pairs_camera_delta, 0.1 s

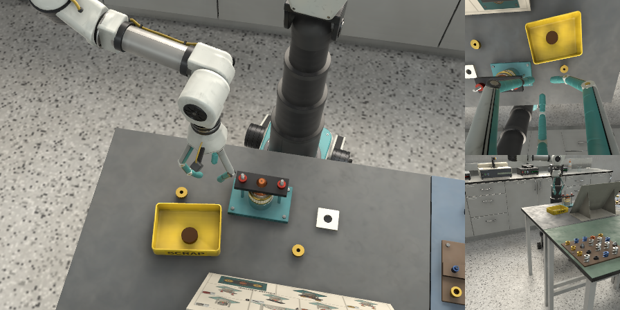R -49 37 1288, 2 49 87, -73 -59 35, 40, tips 0 -27 200, 23 13 199, -23 13 199. Base. Camera 2065, -1 -49 -87

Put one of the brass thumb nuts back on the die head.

position x=-55 y=+20 z=+43 rotation rx=+0.0 ry=+3.1 rz=+6.3 grip=+1 thumb thumb_x=+0 thumb_y=+0 thumb_z=+0 index index_x=+1 index_y=+0 index_z=+0 middle middle_x=-1 middle_y=+0 middle_z=+0 | base forward=+0 left=+0 turn_left=+0.0
